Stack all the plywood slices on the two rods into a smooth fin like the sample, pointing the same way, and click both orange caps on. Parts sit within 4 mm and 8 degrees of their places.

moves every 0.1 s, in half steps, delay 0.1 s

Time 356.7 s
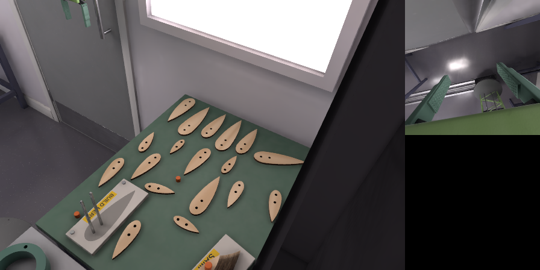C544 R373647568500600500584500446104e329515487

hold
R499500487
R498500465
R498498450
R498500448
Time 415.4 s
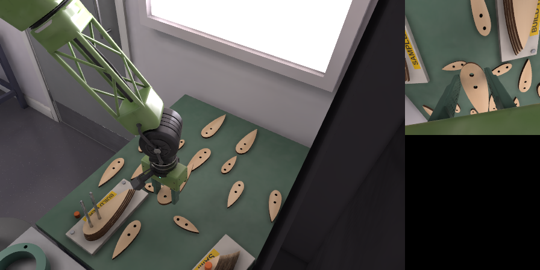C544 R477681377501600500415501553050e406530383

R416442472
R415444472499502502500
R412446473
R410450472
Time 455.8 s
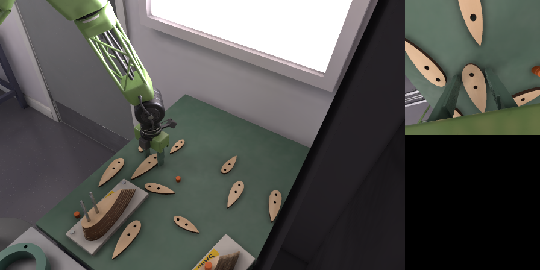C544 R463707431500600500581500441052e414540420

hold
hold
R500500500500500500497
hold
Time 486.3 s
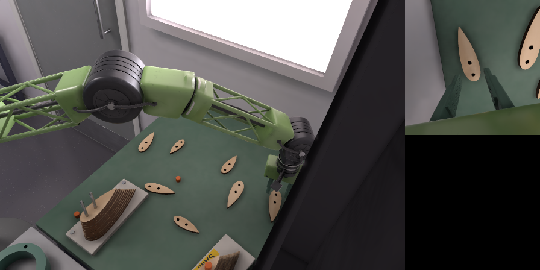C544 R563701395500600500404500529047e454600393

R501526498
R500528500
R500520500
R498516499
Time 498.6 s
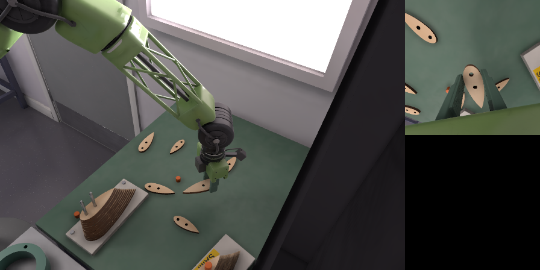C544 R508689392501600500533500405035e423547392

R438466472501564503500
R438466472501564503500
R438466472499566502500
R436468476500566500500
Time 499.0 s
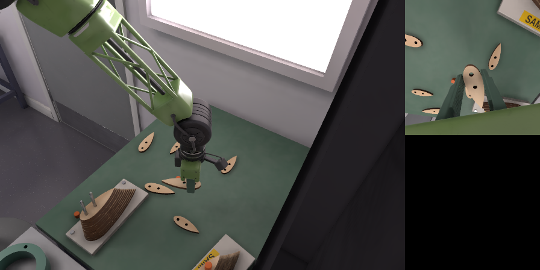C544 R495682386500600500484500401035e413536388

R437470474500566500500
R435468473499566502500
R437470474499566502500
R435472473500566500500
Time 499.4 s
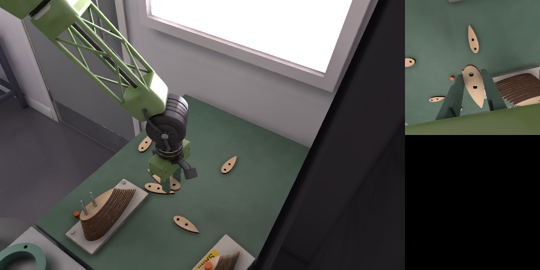C544 R481675381501600500439500421035e402527385

R433470472500564500500
R431470474502564501500
R430470475502566501500
R429470473499566502500
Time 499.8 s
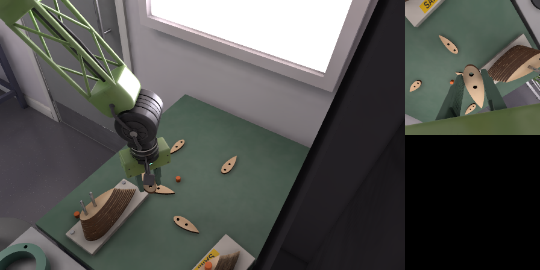C544 R467669375501600500409501458035e391518382

R425470471499566502500
R421474472500566500500
R415474470500564500500
R415480470499560502500
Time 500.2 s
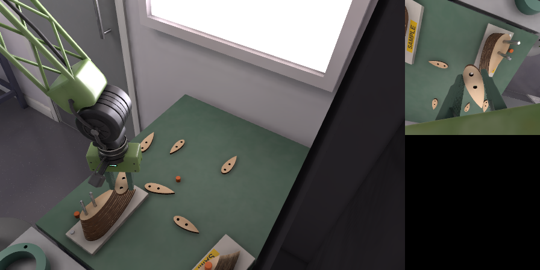C544 R450663369501600500400501507035e378510379

R423490473499552502500
R434502477500542500500
R455514483500532500500
R472524489501522503500
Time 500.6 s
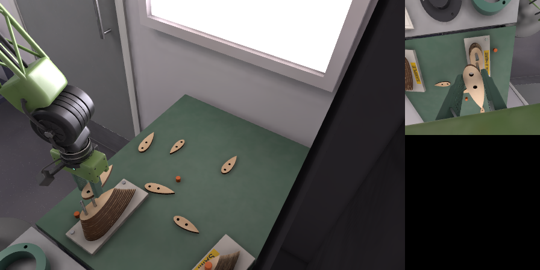C544 R434660363501600500411501545035e366504377

R489520496
hold
R499498502498500499500
hold
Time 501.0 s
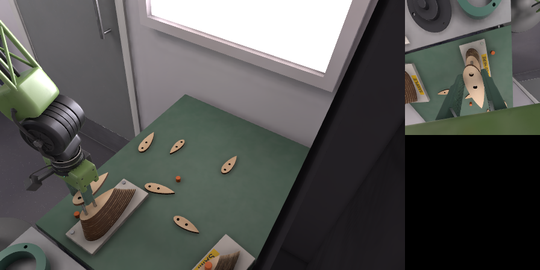C544 R430664362500600500415500553035e367504375

R500500500500500500500
hold
hold
R502504501
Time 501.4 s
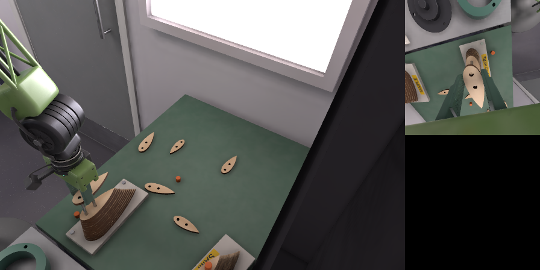C544 R430664362500600500416500554035e367504376

R502510501
R500514500
R499512502
R500516500
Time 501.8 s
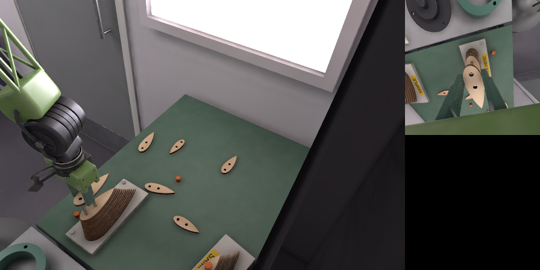C544 R430665362500600500416500554035e369505375

R500522500
R500532500
R500540500
R500544500
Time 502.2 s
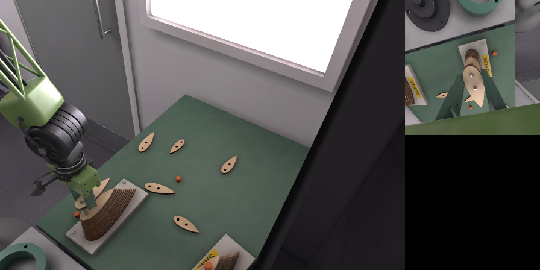C544 R430670362500600500416500554035e373507374

R500540500
R500530500
R500518500
R500510500
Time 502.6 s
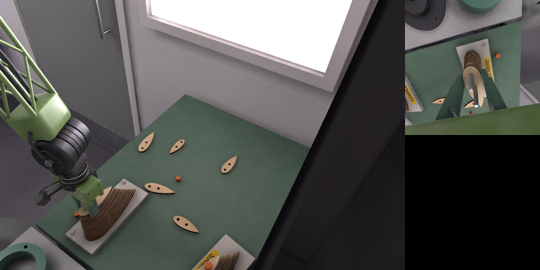C544 R430678362500600500416500554035e380512373

R500506500
R498502499500502500500
hold
R500500500
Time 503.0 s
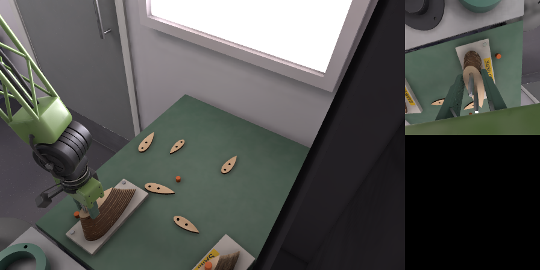C544 R430680362500600500416500554035e381512373

hold
R500500500500500500508
hold
hold
hold
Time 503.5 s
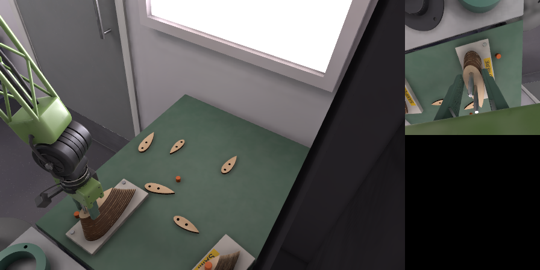C544 R430680362500600500416500554043e381512373

R500496500
R499476502
R500450504
R504426519
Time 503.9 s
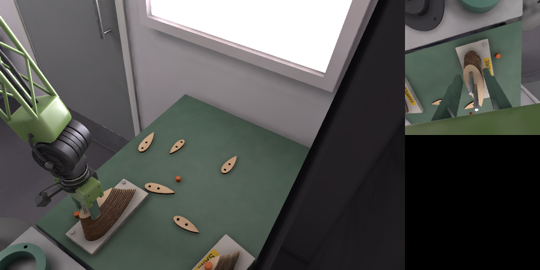C544 R430678362500600500416500554043e379511373

R512416537
R517434567500498500500
R521464590
R527496602500496500500
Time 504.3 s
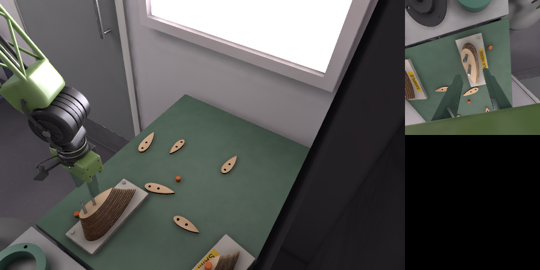C544 R432662370501600500416501554043e367504380

R527516602500494500500
R527534602502494501500
R526542600502492501500
R526548595500490500500
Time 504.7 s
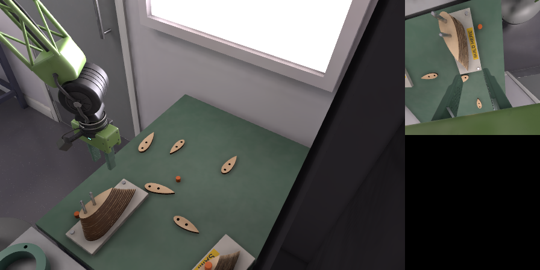C544 R438664392500600499414500551043e372506392

R526552595500490500500
R524556593503492499500
R523558592503492499500
R523560590501490498500
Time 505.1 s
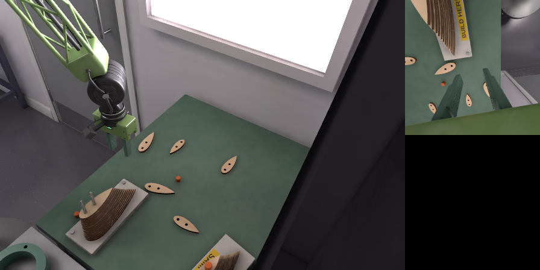C544 R443675413500600499411500545043e384513405

R524562588500490500500
R522562583502492501500
R519560578502494501500
R517556567501494498500
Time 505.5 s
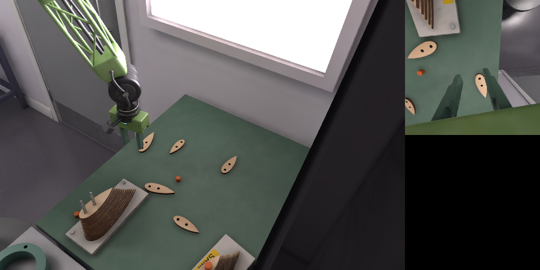C544 R448689431500600500408500539043e396524418

R515548555501494498500
R510538540
R506528528
R502516516
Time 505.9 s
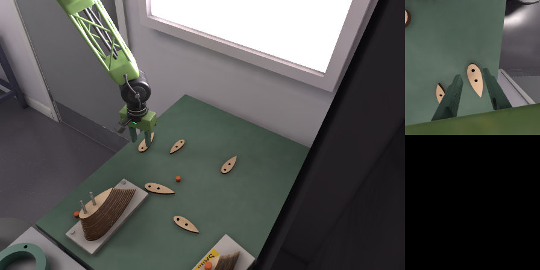C544 R452699444500600500406500535043e403532428

hold
hold
hold
R503512499
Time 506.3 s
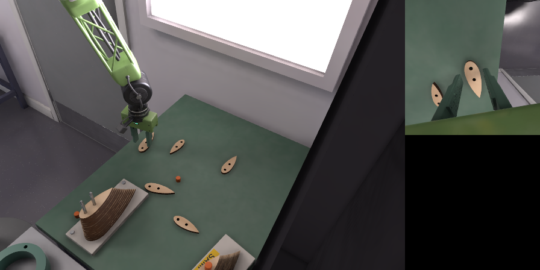C544 R452701446500600500407500535043e404534430

R503524499
R503528499
R500522500
R500516500
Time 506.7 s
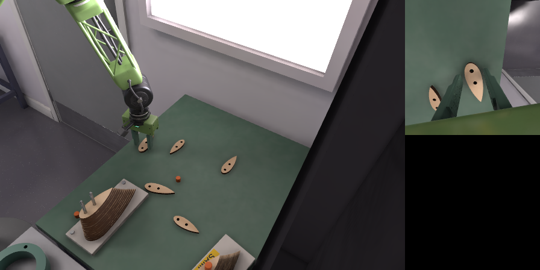C544 R452705446500600500406500535043e407537430

R500510500
hold
R500502500
hold
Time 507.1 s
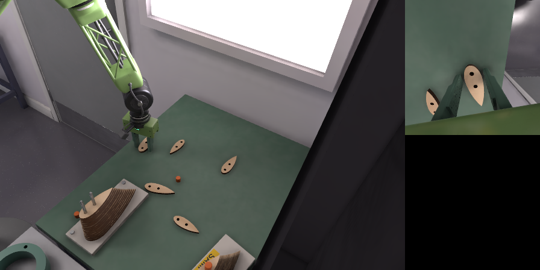C544 R452708445500600500407500535043e409538431

hold
R498502499500500500489
hold
R500500500
hold
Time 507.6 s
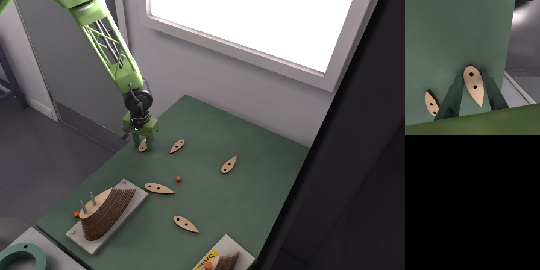C544 R452708445500600500406500535034e409538431

R499496497500500500497
R497480486
R492462469
R485446445
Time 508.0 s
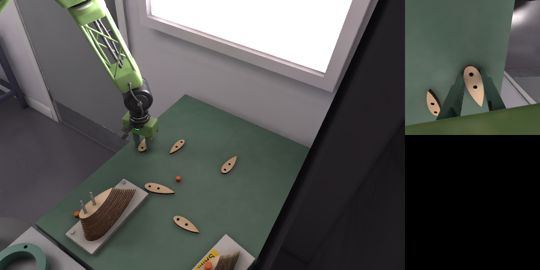C544 R452706444500600500406500535033e408537430

R480438424
R480434413
R477436410
R477438408
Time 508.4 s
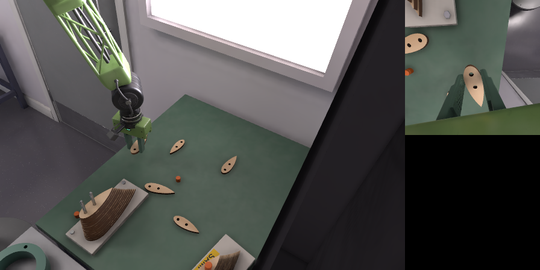C544 R448693430500600500406500535033e399526418

R476438407
R477438408
R476440407498504499500
R474442405497510501500
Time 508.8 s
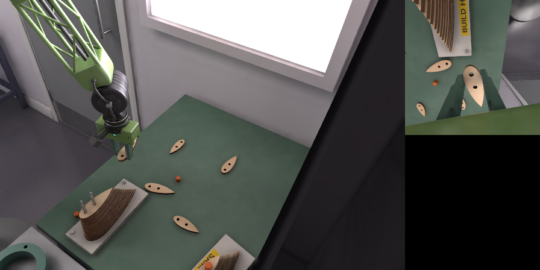C544 R443680410500600500406500535033e387516403

R474446405499512502500
R477448403500514500500
R475450403500514500500
R473454402499514502500
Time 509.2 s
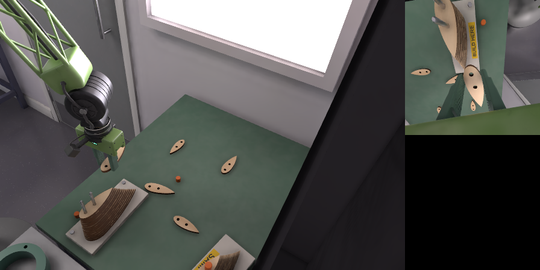C544 R438668389501600500410500543033e375508390

R476464405499512502500
R479478415498510499500
R482494429498508499500
R486512452497506501500
